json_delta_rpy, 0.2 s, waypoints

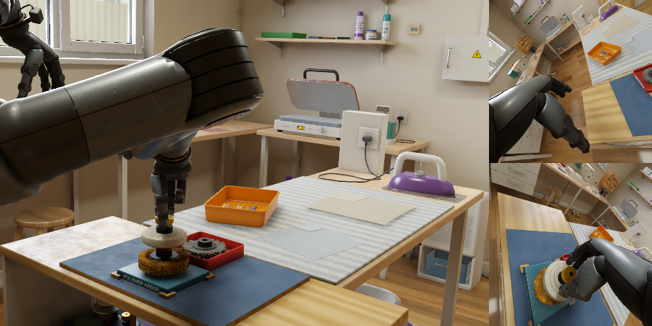R 579 -226 976, -1 -1 -100, 92 39 -2, 44, tips 16 17 123, 26 77 125, 6 78 124, -13 40 66. L 616 74 1193, 0 0 -100, -100 0 0, 96, tips 17 13 122, 29 -106 123, 6 -107 125, -18 -107 121. Camera -351 -669 1291, 94 29 -19, 30 -95 4

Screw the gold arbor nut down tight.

{"right": {"position": {"x": 1.2, "y": 0.0, "z": -0.3}, "rotation": {"roll": 0.4, "pitch": -0.4, "yaw": 33.2}, "thumb": {"thumb_x": -0.1, "thumb_y": -0.5, "thumb_z": 0.0}, "index": {"index_x": -0.1, "index_y": -0.1, "index_z": 0.0}, "middle": {"middle_x": 0.0, "middle_y": 0.5, "middle_z": -0.2}, "ring": {"ring_x": -0.2, "ring_y": 0.3, "ring_z": -0.1}}, "left": {"position": {"x": -0.5, "y": 1.0, "z": -0.1}}}
